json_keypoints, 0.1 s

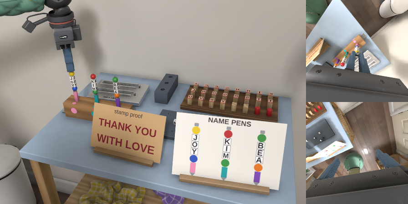R 718 -254 328, 0 0 -100, 0 -100 0, 110. L 712 455 167, 0 0 -100, 68 73 0, 12. Camera 154 -184 553, 71 46 -54, 52 -85 -3
{"right": {"points": [717.8, -253.9, 448.2, 717.5, -189.2, 328.0, 717.5, -319.2, 328.3]}, "left": {"points": [712.1, 454.8, 287.4, 722.6, 466.3, 167.4, 700.7, 442.9, 167.5]}}

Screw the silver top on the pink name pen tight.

{"right": {"points": [717.9, -254.1, 447.8, 717.6, -189.2, 327.8, 717.6, -319.2, 327.9]}, "left": {"points": [711.3, 454.1, 287.5, 725.6, 459.2, 167.6, 697.8, 448.9, 167.5]}}
